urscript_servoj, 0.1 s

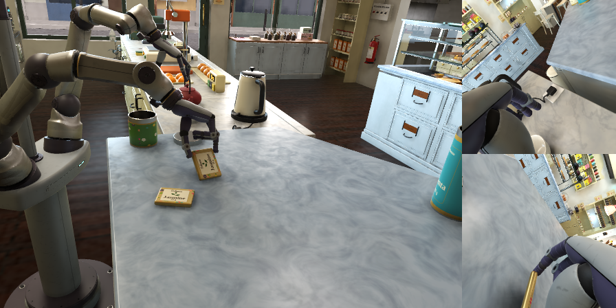R joints -11 40 62 -36 36 -16, 731 -258 1067, 29 -36 -89, 85 51 7, 36, tips 16 8 137, 26 89 138, 5 33 90, -11 29 81. L joints -27 7 99 -46 57 50, 491 220 1149, 0 1 -100, -99 -17 0, 106, tips 17 12 136, 28 -115 137, 6 -116 138, -18 -116 134. Camera 903 -1116 1473, -10 90 -43, 99 14 6
servoj([-0.1924, 0.6906, 1.0871, -0.6217, 0.6308, -0.2833]) # right
rq_move(167) # right
set_thumb([0.016, 0.008, 0.137]) # right
set_index([0.026, 0.089, 0.138]) # right
set_middle([0.005, 0.033, 0.090]) # right
set_ring([-0.011, 0.029, 0.081]) # right
servoj([-0.4702, 0.1195, 1.7333, -0.7970, 0.9955, 0.8691]) # left
rq_move(0) # left
set_thumb([0.017, 0.012, 0.136]) # left
set_index([0.028, -0.115, 0.137]) # left
set_middle([0.006, -0.116, 0.138]) # left
set_ring([-0.018, -0.116, 0.134]) # left

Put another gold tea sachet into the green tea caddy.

servoj([-0.2466, 0.6737, 1.0396, -0.7505, 0.7617, -0.0687]) # right
rq_move(203) # right
set_thumb([0.015, 0.011, 0.137]) # right
set_index([0.026, 0.086, 0.138]) # right
set_middle([0.005, 0.033, 0.089]) # right
set_ring([-0.011, 0.029, 0.079]) # right
servoj([-0.4701, 0.1187, 1.7340, -0.7965, 0.9952, 0.8689]) # left
set_thumb([0.017, 0.011, 0.136]) # left
set_index([0.028, -0.114, 0.137]) # left
set_middle([0.005, -0.116, 0.138]) # left
